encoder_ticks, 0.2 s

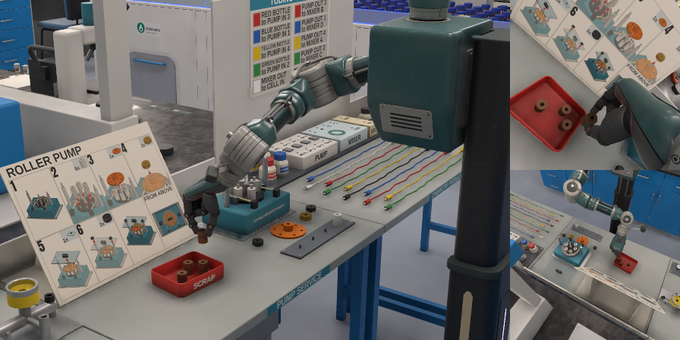R joints 70 0 -104 94 31 -83 98, 454 189 98, 0 -1 -100, 99 11 -1, 7, tips 15 31 124, 15 61 126, 6 45 63, -10 42 57, -22 41 51. Torso joints 786. Base. Camera -528 1342 768, 55 -76 -33, -81 -59 0
2841,2050,870,3119,2403,1106,3161,7,15,31,124,15,61,126,6,45,63,-10,42,57,-22,41,51,786,0,0,2048

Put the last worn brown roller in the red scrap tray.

2804,2008,882,3061,2373,1175,3060,0,16,44,120,17,47,121,6,45,63,-10,42,57,-21,41,52,785,0,0,2048
